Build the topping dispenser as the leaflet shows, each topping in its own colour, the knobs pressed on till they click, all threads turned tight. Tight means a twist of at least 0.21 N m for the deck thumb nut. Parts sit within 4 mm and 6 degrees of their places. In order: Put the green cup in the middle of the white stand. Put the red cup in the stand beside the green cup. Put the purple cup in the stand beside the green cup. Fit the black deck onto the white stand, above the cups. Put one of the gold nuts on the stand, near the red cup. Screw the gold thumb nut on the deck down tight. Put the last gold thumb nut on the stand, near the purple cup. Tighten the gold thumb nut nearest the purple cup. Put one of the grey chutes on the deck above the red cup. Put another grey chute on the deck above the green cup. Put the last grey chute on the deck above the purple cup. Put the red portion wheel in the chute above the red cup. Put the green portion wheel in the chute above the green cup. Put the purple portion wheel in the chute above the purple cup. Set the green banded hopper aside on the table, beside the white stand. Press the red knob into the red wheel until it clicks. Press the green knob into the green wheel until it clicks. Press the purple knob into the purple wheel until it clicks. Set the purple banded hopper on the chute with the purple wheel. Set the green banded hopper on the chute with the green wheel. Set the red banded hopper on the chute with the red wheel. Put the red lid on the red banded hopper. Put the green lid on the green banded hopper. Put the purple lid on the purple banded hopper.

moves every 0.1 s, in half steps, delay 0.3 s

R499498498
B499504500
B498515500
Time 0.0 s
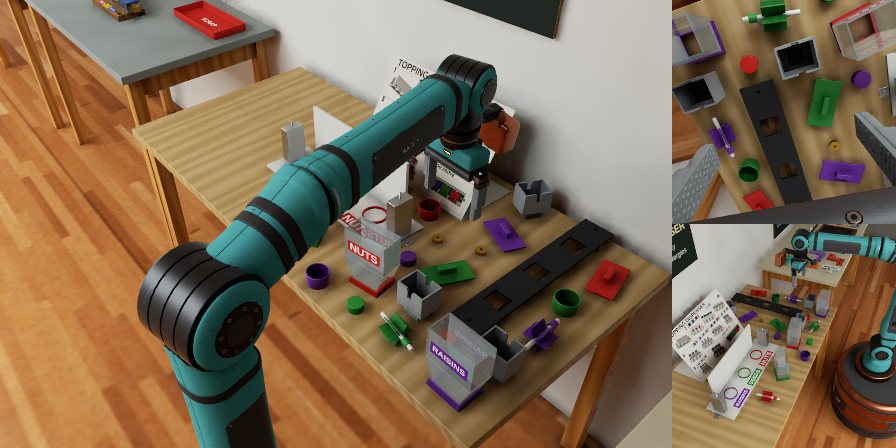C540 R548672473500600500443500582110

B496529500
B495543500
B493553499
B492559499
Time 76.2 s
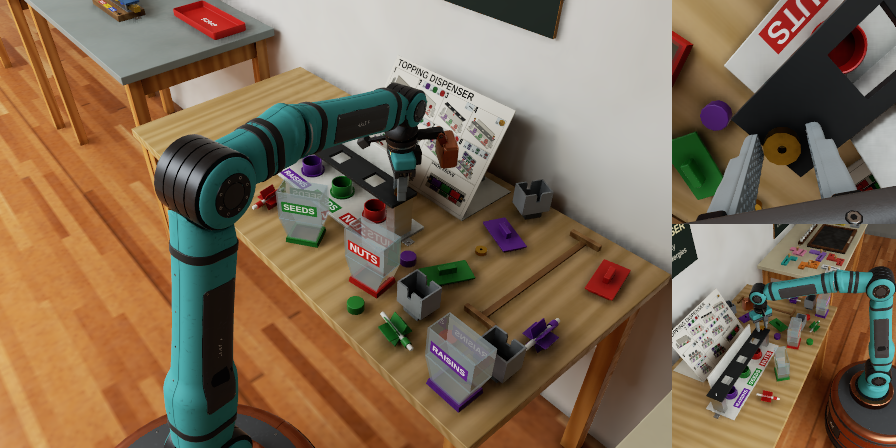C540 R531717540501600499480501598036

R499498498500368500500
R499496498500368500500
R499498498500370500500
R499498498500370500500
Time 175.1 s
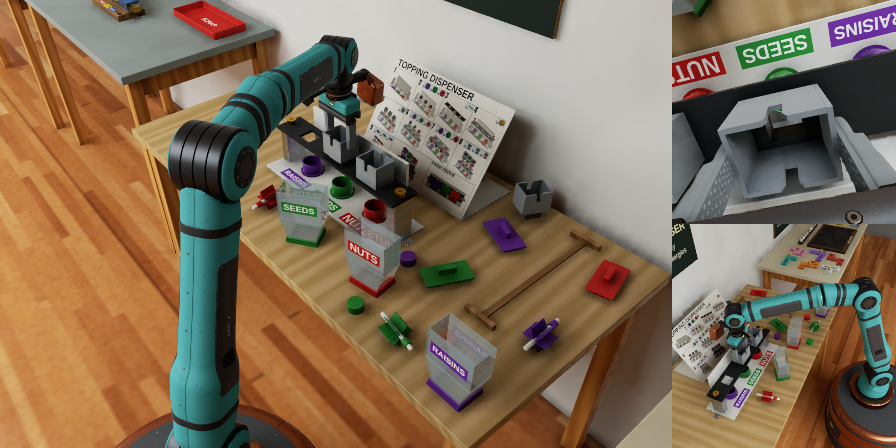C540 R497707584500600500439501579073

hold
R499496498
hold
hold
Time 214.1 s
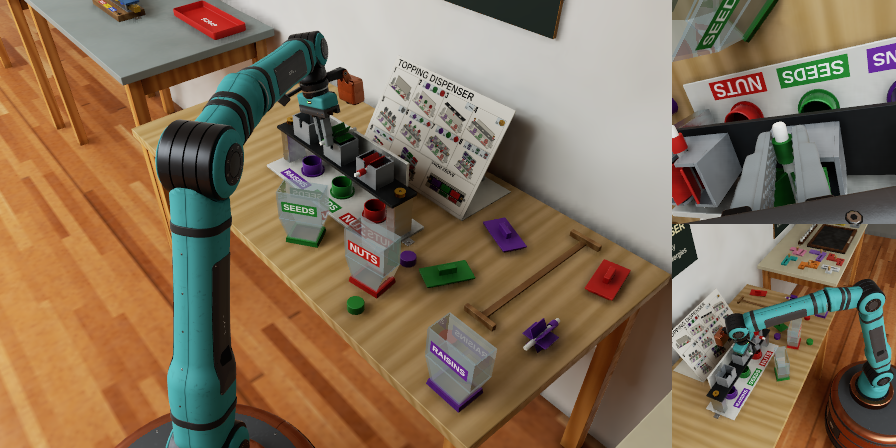C540 R488704576516596479441526577015

R501510497
R498510496
R498510496
R499510498
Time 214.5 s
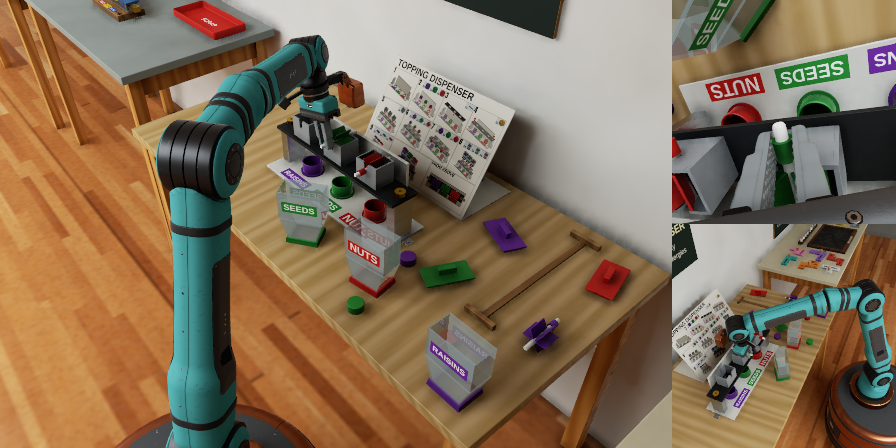C540 R488706576516597479441526577015

R501510497
R501510497
R501506497
R499502498
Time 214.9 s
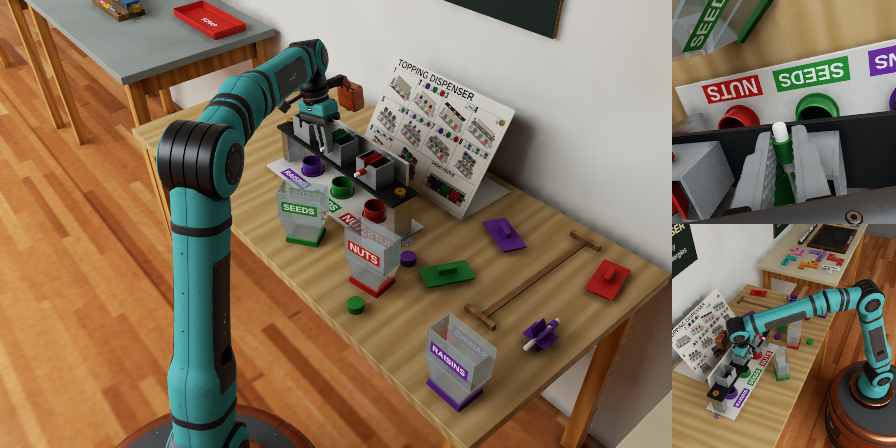C540 R488709576516597479441526577015

hold
hold
R500500496501500502511
hold
hold
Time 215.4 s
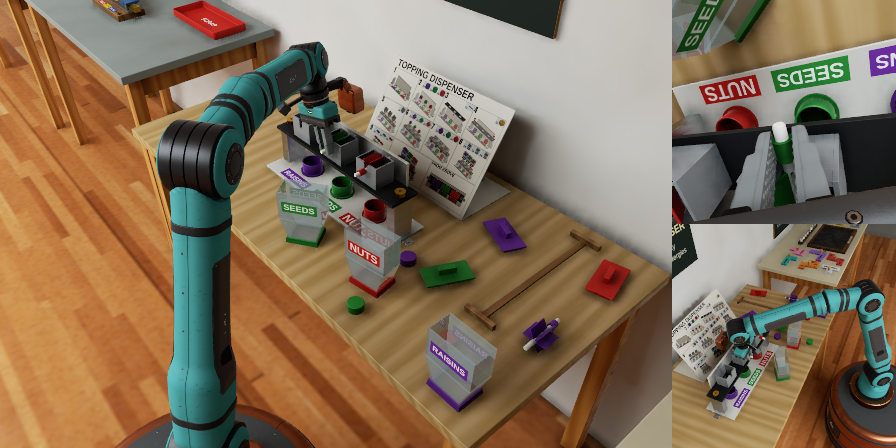C540 R488710576516597479441526577015

R499496498
hold
hold
hold
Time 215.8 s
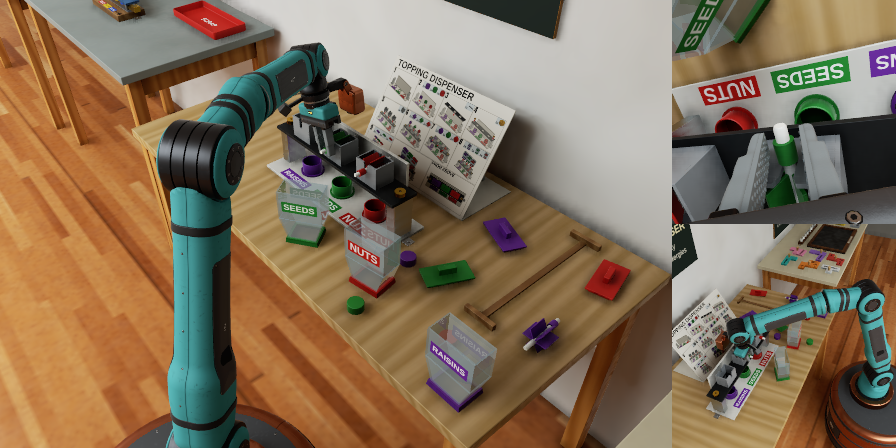C540 R488711576515597480441526577026

hold
R500480496
R500462496
R500436496
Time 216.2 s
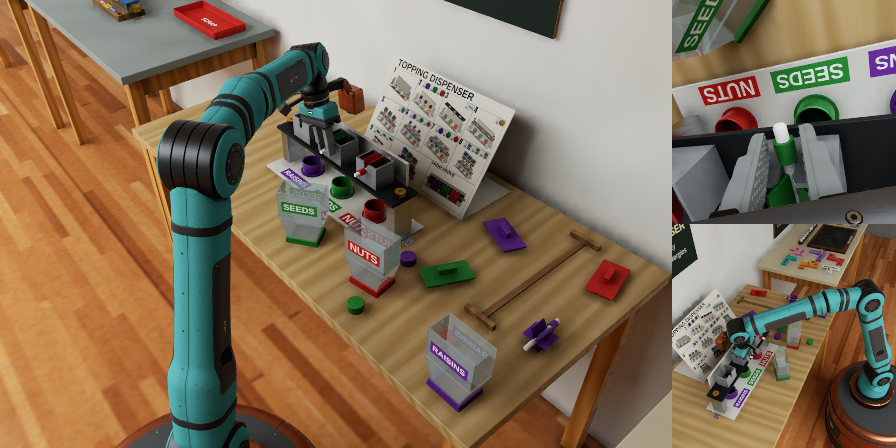C540 R488710576515597480441526577026

R503422496
R512420484
R527426469500500500504
R548440446
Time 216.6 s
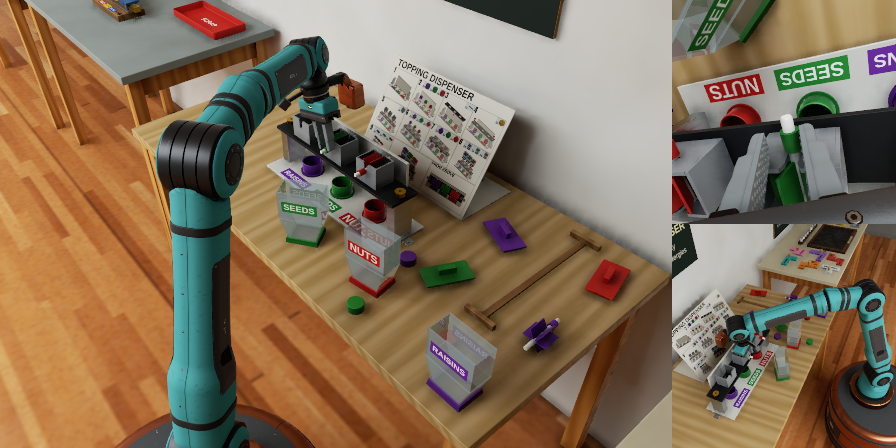C540 R488705576515597480441525577026

R569454426
R584472413
R589484408
R590494407503500501500
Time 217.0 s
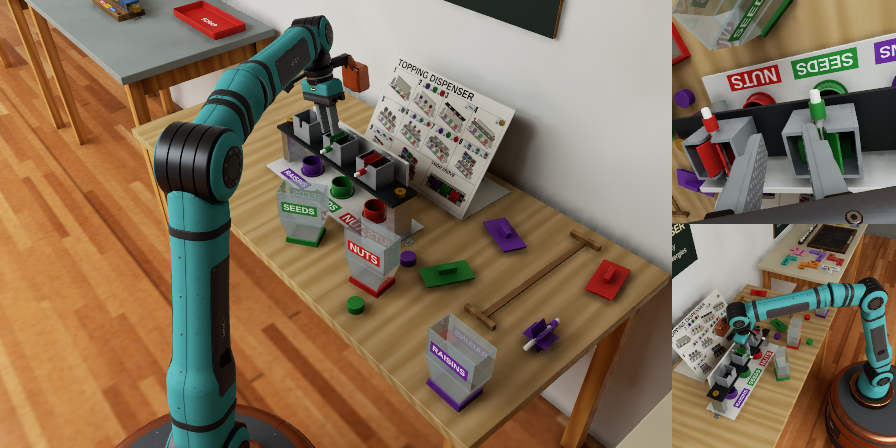C540 R492692572515597480441525577030

R589500405504498503500
R589504405505498504500
R588506406506498503500
R588510406506500503500
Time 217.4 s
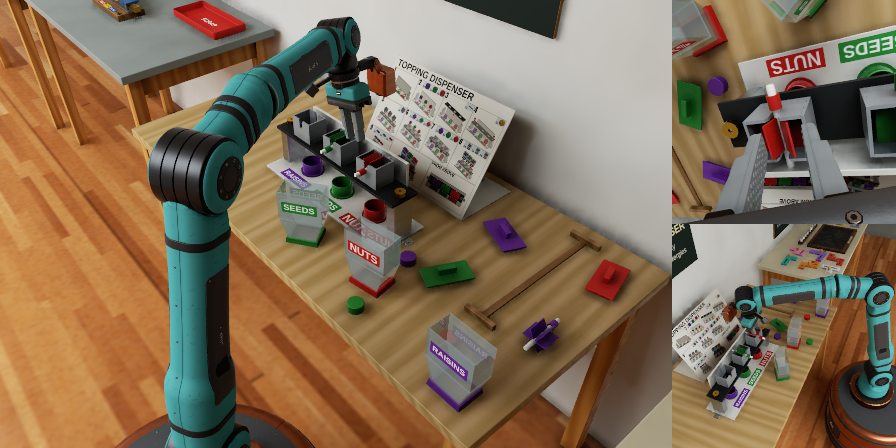C540 R508689556515597480441525577030

R589512405506498503500
R589514405507498505500
R589516408507498505500
R589518408506500503500
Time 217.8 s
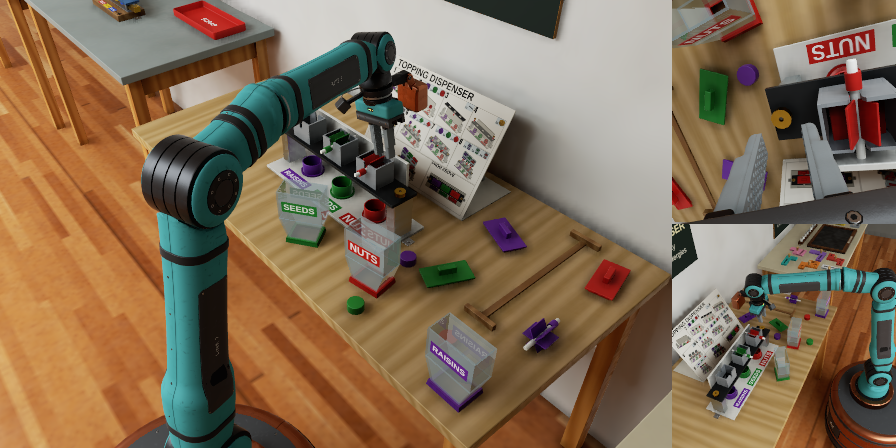C540 R524690540512598484440520577030

R587520409506500503500
R589522408506498503500
R587524409505498504500
R587526409505498504500
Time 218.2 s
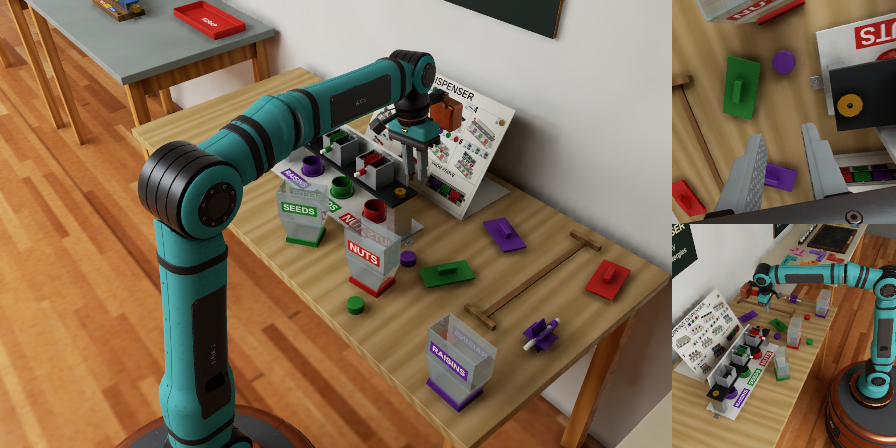C540 R540694523509599488438514577030

R587528409506498503500
R587528409507498505500
R585528410507498505500
R586532412505498504500
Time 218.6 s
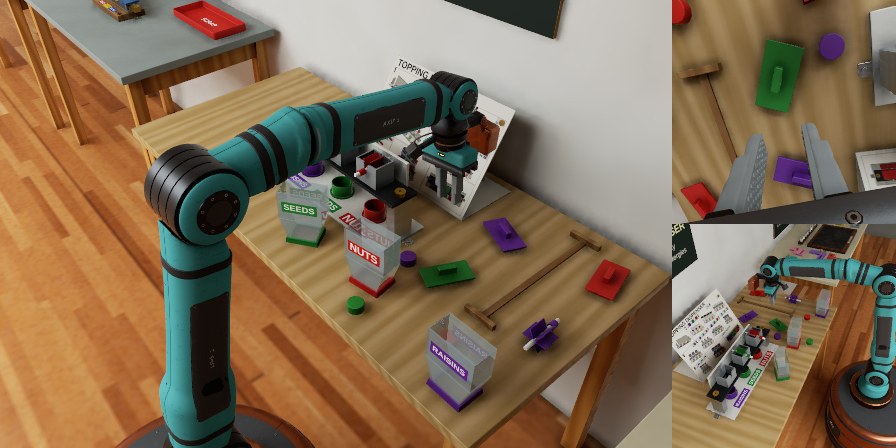C540 R556698507506600492437510577030

R586534412506500503500
R586534412506500503500
R583534411
R584538413
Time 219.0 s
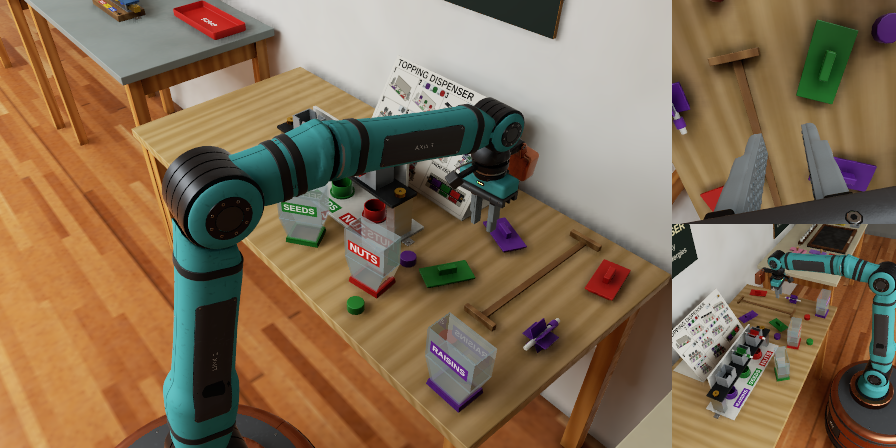C540 R572704491502600497436504577030

R583544414500500500500
R580548417
R574552423
R559554438
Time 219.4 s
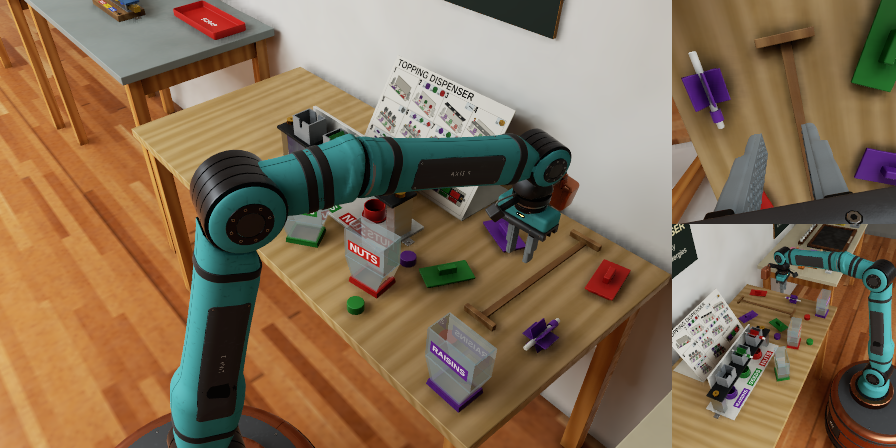C540 R588711475500600500436500577030

R542556456
R523550476
R509538491
R499520498
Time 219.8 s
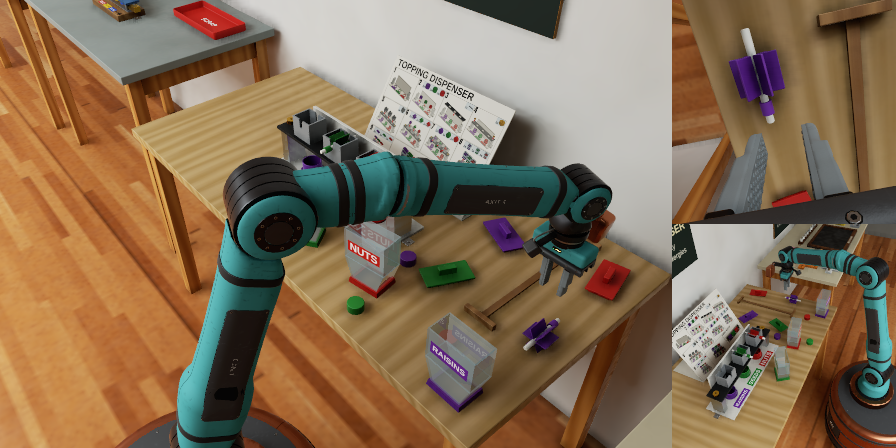C540 R602721461500600500436500577030

R497508499
hold
hold
hold
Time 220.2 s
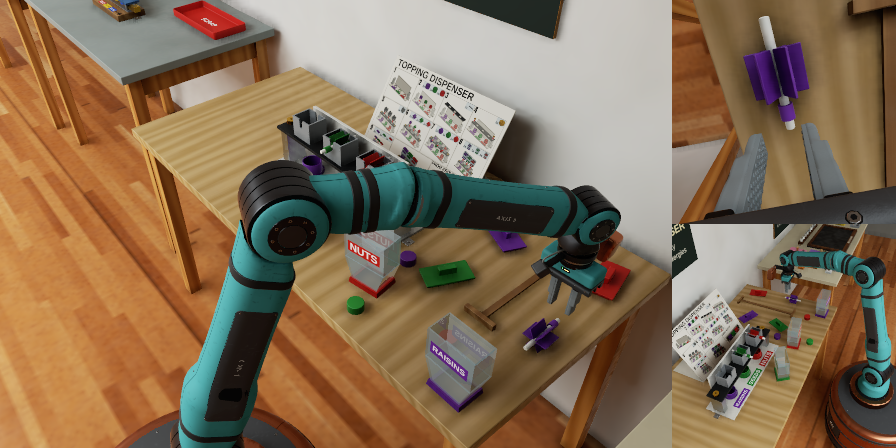C540 R605729458500600500436500577030

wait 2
R495496503
R496498505
hold
R496498502
hold
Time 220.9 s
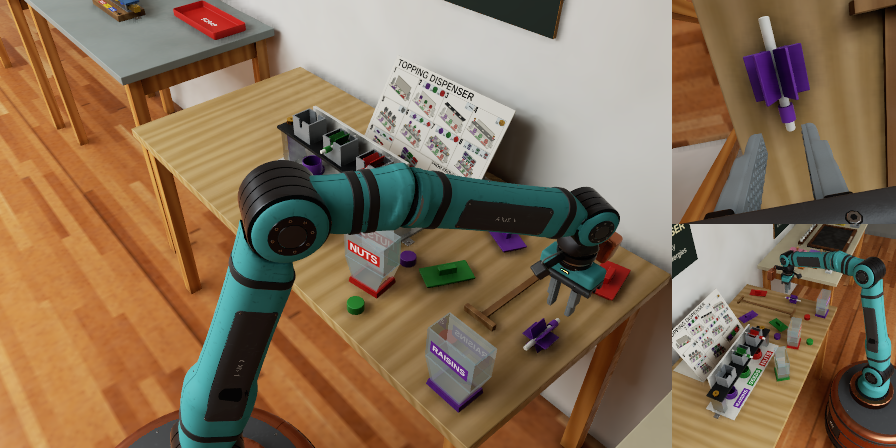C540 R605729458500600500436500577030

hold
R498506501
R498520501
R496542502500498500500
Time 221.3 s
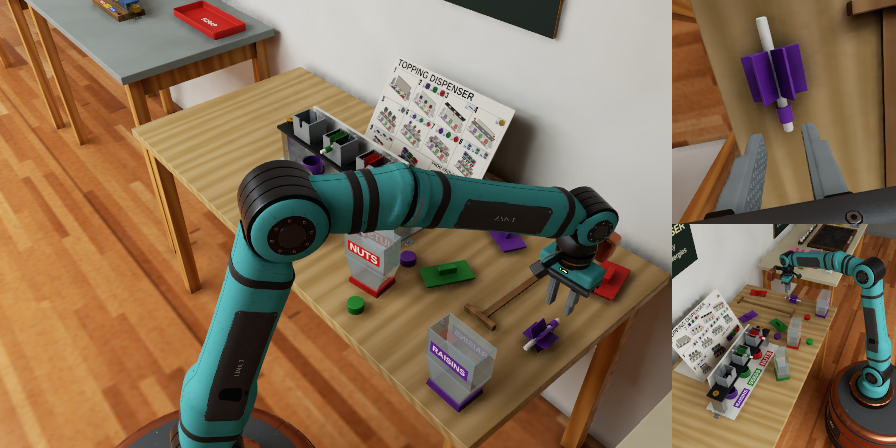C540 R605729458500600500436500577030

R496556502
R496562502
R496554502
R496538502
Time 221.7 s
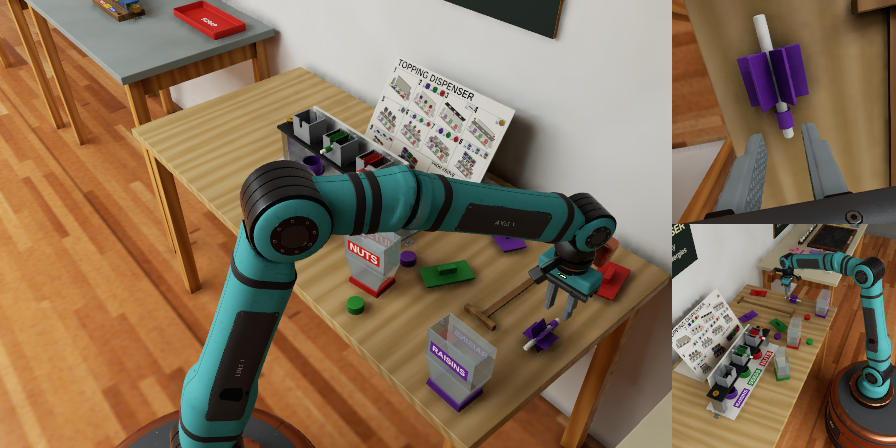C540 R605734459500600500436500577030

R498522501
R498510501
R497502499
hold
